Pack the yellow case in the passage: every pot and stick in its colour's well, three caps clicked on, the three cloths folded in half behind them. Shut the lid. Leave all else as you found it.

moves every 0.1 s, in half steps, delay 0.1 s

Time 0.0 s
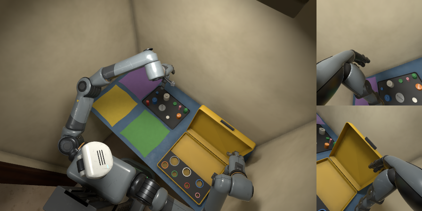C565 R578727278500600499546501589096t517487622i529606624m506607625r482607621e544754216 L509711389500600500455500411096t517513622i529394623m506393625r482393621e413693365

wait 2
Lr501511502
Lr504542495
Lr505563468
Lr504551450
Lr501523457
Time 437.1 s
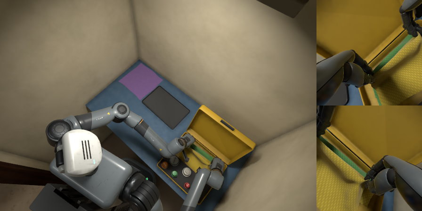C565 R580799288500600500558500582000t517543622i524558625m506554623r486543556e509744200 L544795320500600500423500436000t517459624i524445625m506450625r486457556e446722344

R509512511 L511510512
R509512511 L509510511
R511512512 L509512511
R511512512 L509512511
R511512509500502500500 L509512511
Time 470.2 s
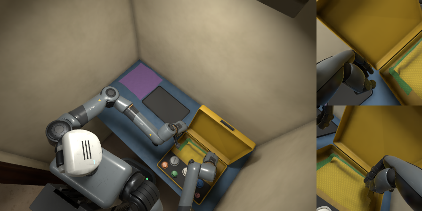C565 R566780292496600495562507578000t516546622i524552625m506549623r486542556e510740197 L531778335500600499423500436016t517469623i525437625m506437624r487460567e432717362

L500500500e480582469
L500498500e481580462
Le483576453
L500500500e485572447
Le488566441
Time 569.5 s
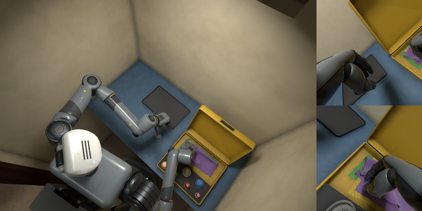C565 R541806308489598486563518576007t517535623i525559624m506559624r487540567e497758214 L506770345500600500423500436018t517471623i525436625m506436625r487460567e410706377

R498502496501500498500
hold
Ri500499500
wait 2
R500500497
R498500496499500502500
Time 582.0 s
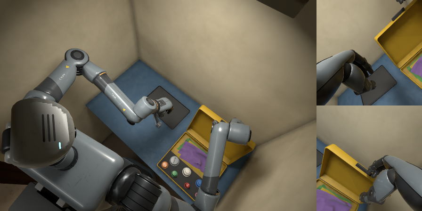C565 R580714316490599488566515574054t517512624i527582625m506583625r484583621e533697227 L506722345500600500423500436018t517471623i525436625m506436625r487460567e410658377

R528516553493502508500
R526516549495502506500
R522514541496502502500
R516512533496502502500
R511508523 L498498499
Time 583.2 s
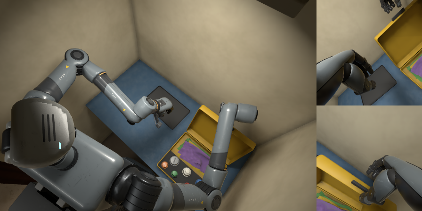C565 R589719332483597481566525571056t517511624i527583625m506583625r484583621e542693246 L506722345500600500423500436018t517471623i525436625m506436625r487460567e410658377

R498510499
R498518499
R498524496
R498532496
R498538496
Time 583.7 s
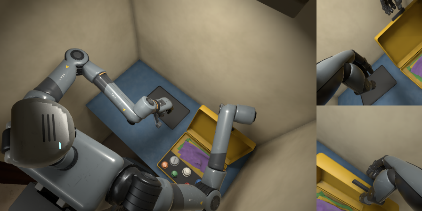C565 R588723331483597482566525571056t517511624i527583625m506583625r484583621e540694245 L506722345500600500423500436018t517471623i525436625m506436625r487460567e410658377

R498540496
R497540495
R495534496
R497528497
R498520499
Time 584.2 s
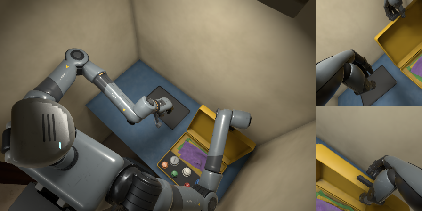C565 R588733330483597481566525571056t517511624i527583625m506583625r484583621e538697244 L506722345500600500423500436018t517471623i525436625m506436625r487460567e410658377

R498512499
R500504500
R500502500
hold
hold
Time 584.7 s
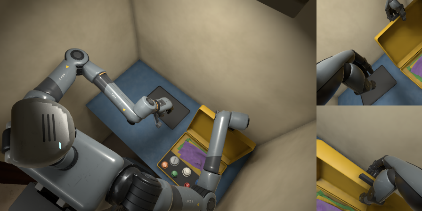C565 R588736330483597481566525571056t517511624i527583625m506583625r484583621e538697243 L506722345500600500423500436018t517471623i525436625m506436625r487460567e410658377

R497498497503502500500
R495496496
R494494492503500497500
R489494488504500495500
R486496485505500494500
R483494483507500492500
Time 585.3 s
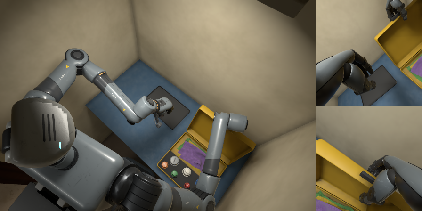C565 R586735328486598485567521571056t517511624i527583625m506583625r484583621e535699239 L506722345500600500423500436018t517471623i525436625m506436625r487460567e410658377

R482494479507500495500
R480496477507500495500
R479496479505500494500m500498500
R479496479505500494500
R479498479505500494500i500498500
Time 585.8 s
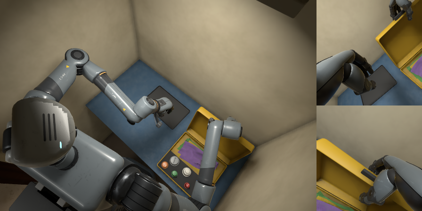C565 R581734324492599491568513572057t517511624i527584625m506584625r484584621e530701230 L506722345500600500423500436018t517471623i525436625m506436625r487460567e410658377

R479500476505500497500m500498499r500498499
R479500476505500497500i500498499
R479500479504500495500m500498499
R479502479504500495500
R479502479504500495500i500499500
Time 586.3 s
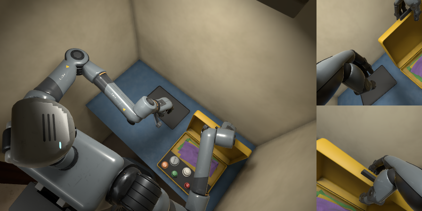C565 R576733318496600496568506573056t517511624i527583624m506583624r484583620e524702221 L506722345500600500423500436018t517471623i525436625m506436625r487460567e410658377

R480502477504500495500
R480502477505500497500
R480504477505500497500m500499501r500500501
R480504480504500495500i500499501
R480506480504500495500
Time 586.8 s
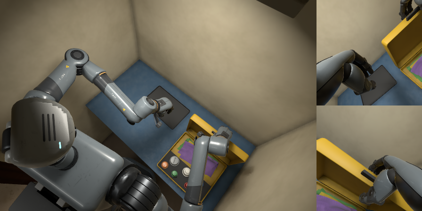C565 R572734313500600500568500573056t517511624i527583624m506583624r484583621e518703215 L506722345500600500423500436018t517471623i525436625m506436625r487460567e410658377

R480508480504500495500
R480506477504500495500
R480506477504500495500
R480506480504500498500
R482506481504500498500
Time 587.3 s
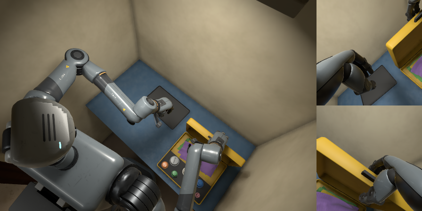C565 R566735307505600505568493573056t517511624i527583625m506583625r484583621e508702206 L506722345500600500423500436018t517471623i525436625m506436625r487460567e410658377

R485506484503500497500
R488504487503502497500
R492502491
R495502493i500499499m500499499
R497502497
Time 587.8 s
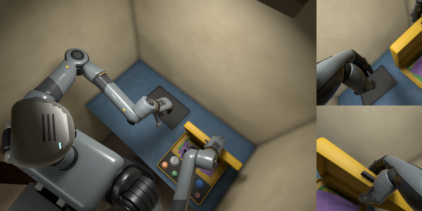C565 R563736304507599508568490572056t517511624i527583625m506583625r484583621e503702203 L506722345500600500423500436018t517471623i525436625m506436625r487460567e410658377

hold
hold
hold
R497500497501498498500t500494500i501506501m500505501r499506500
R494502495t500493500i501509501m500508501r499507500e495492490
R492504491503500497500m500508500e489492488
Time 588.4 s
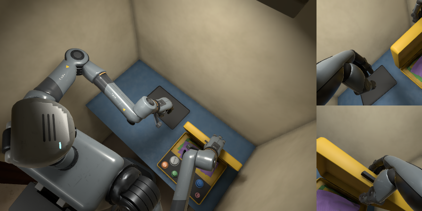C565 R563736304507599508568489573058t517509624i527584624m506584624r484584621e503702203 L506722345500600500423500436018t517471623i525436625m506436625r487460567e410658377

R489506488503500497500i500502500m500503500
R486508485504498495500
R480510483505498497500
R477512480505498497500
R479512479504498495500m500498500
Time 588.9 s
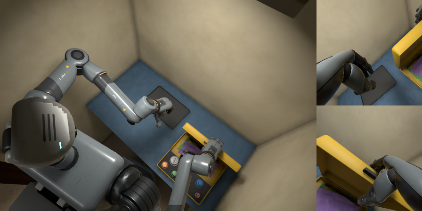C565 R560738301510599511567485573071t517504624i528591625m506591625r483591621e497700198 L506722345500600500423500436018t517471623i525436625m506436625r487460567e410658377

R479512479505498494500i500498500
R479512479507498495500
R479514479505498497500
R479516479504498495500
R480516480504498495500i500498500
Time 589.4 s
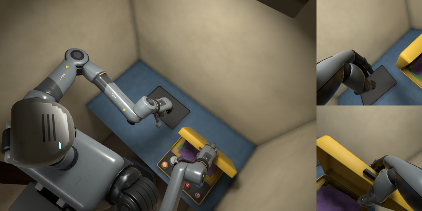C565 R555741295514598517565478573070t517504624i528590625m506591625r484590621e486697193 L506722345500600500423500436018t517471623i525436625m506436625r487460567e410658377

R482518481504498495500i500498499m500498499
R482520481503498497500
R482520481504498498500
R483518480504498498500
R483518480504498495500m500500501
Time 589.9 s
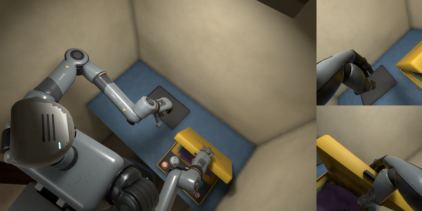C565 R549745290518596521562472573069t517504624i527589624m506589624r484590621e474692190 L506722345500600500423500436018t517471623i525436625m506436625r487460567e410658377

R482518481504498495500i500500501
R483518483m500501501
R486514485501500498500
R491512489504500498500
R494510492
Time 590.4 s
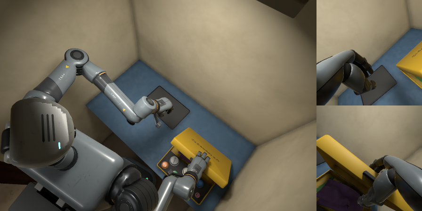C565 R545749286520595524560468573070t517504624i528590625m506590625r484590621e467690189 L506722345500600500423500436018t517471623i525436625m506436625r487460567e410658377

R494506495500498500500
R497504497
hold
hold
Ri500498500m500500499
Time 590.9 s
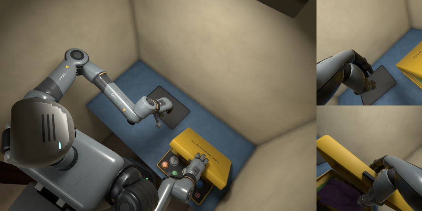C565 R544750285520595525560468573070t517504624i528590625m506590625r484590621e466689189 L506722345500600500423500436018t517471623i525436625m506436625r487460567e410658377

Rt500497500i500501501m500503500r500503500
R498502499t500491500i501507501m500509500r499509500
R497504497501500498500t500490500i501509500m500509500r499509500
R495508496i501507499
R492512493501500498500
R489516491501498498500
R488520487503498497500
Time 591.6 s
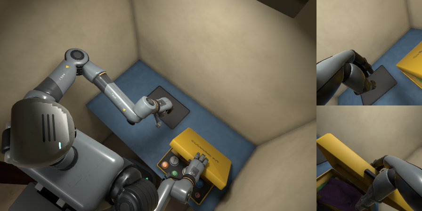C565 R543752284521594526559466573091t517493624i528600625m506600624r483600621e464689189 L506722345500600500423500436018t517471623i525436625m506436625r487460567e410658377

R488522487504498498500
R488524487i500498500
R488526487501498498500i500498501
R486524485503498497500
R486524485503498497500
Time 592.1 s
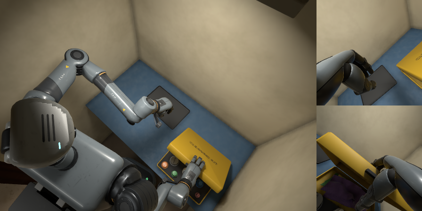C565 R540758280523593529557463573091t517493624i529601625m506600624r483600621e459687190 L506722345500600500423500436018t517471623i525436625m506436625r487460567e410658377

R488524487503498497500
R488524489i500498500
R488526489503500500500i500498500
R489526488i500498500
R489526488501500498500
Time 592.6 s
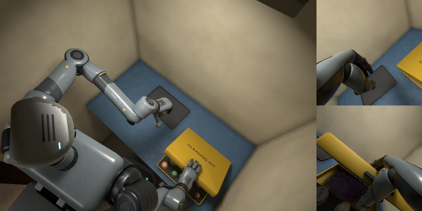C565 R537764277524592532555460573090t517493624i528600625m506600624r483600621e457687191 L506722345500600500423500436018t517471623i525436625m506436625r487460567e410658377

R491526489
R491526489503500497500
R491526489
R491526489501500498500
R491526489501500498500
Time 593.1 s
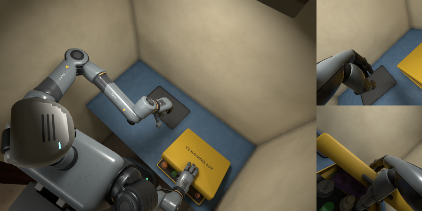C565 R534771274526590534555457572090t517493624i528599625m506600624r483600621e454689193 L506722345500600500423500436018t517471623i525436625m506436625r487460567e410658377

R491528489503500500500i500500501
R491528489503500500500
R491528489503502497500i500499500
R492526491503502497500
R492526491
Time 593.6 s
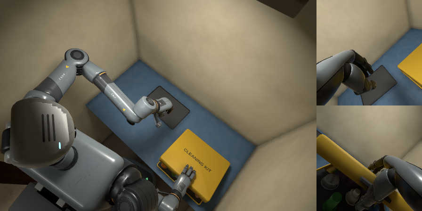C565 R531778272528589536554455571090t517493624i528600625m506600624r483600621e453691196 L506722345500600500423500436018t517471623i525436625m506436625r487460567e410658377

R492526491501502498500
R492524491503502497500
R494520492
R495518493
R498512496
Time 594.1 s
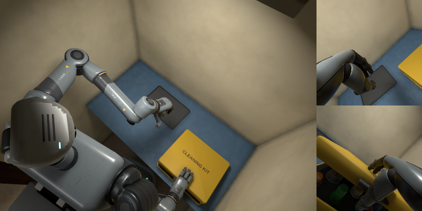C565 R529785269530588538554452569090t517493624i528600625m506600624r483600621e452693199 L506722345500600500423500436018t517471623i525436625m506436625r487460567e410658377

R500508497501500498500
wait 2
R500500500
Rt500501500
hold
R498502499
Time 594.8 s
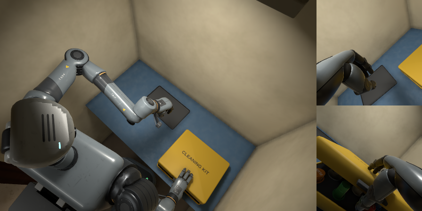C565 R529786269530587538554451569090t517494624i528600625m506600624r483600621e453694199 L506722345500600500423500436018t517471623i525436625m506436625r487460567e410658377

R498504499i500500499
R497506497502502501500i500500499
R497508497i500500501
R497512495501502498500i500500501
R497514495
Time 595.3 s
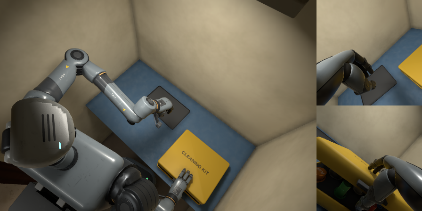C565 R528788268530587539554451568090t517494624i529601625m506600624r483600621e452694200 L506722345500600500423500436018t517471623i525436625m506436625r487460567e410658377

R495516493501502498500
R495518493503502497500
R495518493503502497500
R494516495501502498500i500499500
R494516495501502498500
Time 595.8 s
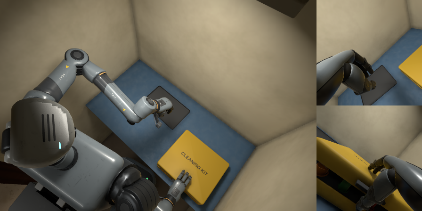C565 R527792267533586540554448566090t517494624i528600625m506600624r483600621e452696202 L506722345500600500423500436018t517471623i525436625m506436625r487460567e410658377

R495516493504502498500
R497518495504502498500
R497516495
R497514497501500498500
R497510497503500497500
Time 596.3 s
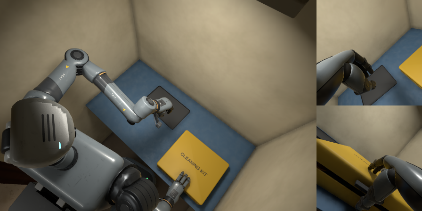C565 R526796265535584542554446564090t517494624i528600625m506600624r483600621e453699204 L506722345500600500423500436018t517471623i525436625m506436625r487460567e410658377

R498508499
R498506499
hold
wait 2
R500502500
R500504500
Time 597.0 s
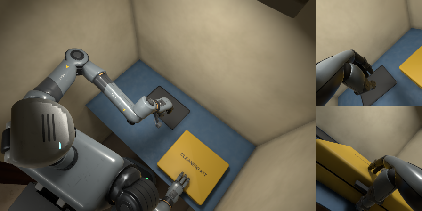C565 R526798265536583543554444563090t517494624i528600625m506600624r483600621e454700205 L506722345500600500423500436018t517471623i525436625m506436625r487460567e410658377

R500506500
R500506500
R500506500
R500508500
R500508500500500500500
